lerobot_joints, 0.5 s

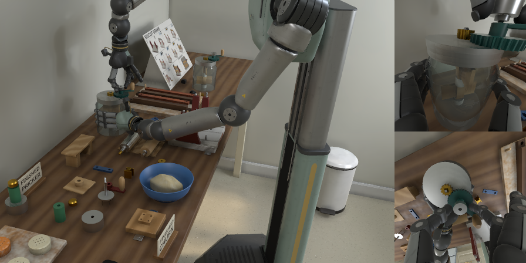R joints 96 26 -114 82 -69 7 -86, 591 -176 193, 0 -1 -100, -60 -80 1, 32, tips 0 -25 144, 23 94 136, 0 25 146, -23 94 136. L joints 20 -5 -30 49 -24 17 87, 627 -166 86, 61 -79 -9, -79 -61 1, 114, tips 0 68 145, 23 -63 147, 0 -64 147, -23 -64 147. Torso joints 927. Base. Camera 475 1311 792, -11 -88 -47, -99 10 6
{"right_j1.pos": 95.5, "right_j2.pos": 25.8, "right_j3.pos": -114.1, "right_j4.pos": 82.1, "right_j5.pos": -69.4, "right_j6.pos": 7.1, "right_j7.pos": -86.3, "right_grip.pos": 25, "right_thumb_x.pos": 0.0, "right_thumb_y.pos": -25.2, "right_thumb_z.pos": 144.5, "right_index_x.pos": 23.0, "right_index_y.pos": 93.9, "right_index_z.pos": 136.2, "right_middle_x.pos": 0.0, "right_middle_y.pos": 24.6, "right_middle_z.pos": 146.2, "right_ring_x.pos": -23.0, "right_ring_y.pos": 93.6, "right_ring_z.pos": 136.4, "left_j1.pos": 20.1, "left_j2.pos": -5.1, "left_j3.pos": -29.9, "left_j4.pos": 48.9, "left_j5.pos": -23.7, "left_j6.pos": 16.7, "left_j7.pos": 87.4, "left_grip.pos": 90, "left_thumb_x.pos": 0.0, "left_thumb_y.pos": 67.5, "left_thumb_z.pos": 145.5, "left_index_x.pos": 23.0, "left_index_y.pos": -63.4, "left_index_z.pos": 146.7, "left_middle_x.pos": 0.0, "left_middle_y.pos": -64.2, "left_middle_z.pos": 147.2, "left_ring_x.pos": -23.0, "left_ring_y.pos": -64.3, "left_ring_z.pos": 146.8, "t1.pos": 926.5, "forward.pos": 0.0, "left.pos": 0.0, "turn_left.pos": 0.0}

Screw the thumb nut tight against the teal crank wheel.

{"right_j1.pos": 101.2, "right_j2.pos": 23.3, "right_j3.pos": -124.0, "right_j4.pos": 83.7, "right_j5.pos": -62.3, "right_j6.pos": 12.7, "right_j7.pos": -137.2, "right_grip.pos": 26, "right_thumb_x.pos": 0.0, "right_thumb_y.pos": -25.9, "right_thumb_z.pos": 144.5, "right_index_x.pos": 23.0, "right_index_y.pos": 102.5, "right_index_z.pos": 129.1, "right_middle_x.pos": 0.0, "right_middle_y.pos": 24.5, "right_middle_z.pos": 146.2, "right_ring_x.pos": -23.0, "right_ring_y.pos": 102.4, "right_ring_z.pos": 129.5, "left_j1.pos": 20.0, "left_j2.pos": -5.1, "left_j3.pos": -29.9, "left_j4.pos": 48.9, "left_j5.pos": -23.7, "left_j6.pos": 16.8, "left_j7.pos": 87.4, "left_grip.pos": 79, "left_thumb_x.pos": 0.0, "left_thumb_y.pos": 43.3, "left_thumb_z.pos": 148.7, "left_index_x.pos": 23.0, "left_index_y.pos": -49.6, "left_index_z.pos": 148.8, "left_middle_x.pos": 0.0, "left_middle_y.pos": -52.7, "left_middle_z.pos": 149.2, "left_ring_x.pos": -23.0, "left_ring_y.pos": -53.1, "left_ring_z.pos": 148.8, "t1.pos": 926.3, "forward.pos": -0.1, "left.pos": 0.1, "turn_left.pos": 0.0}
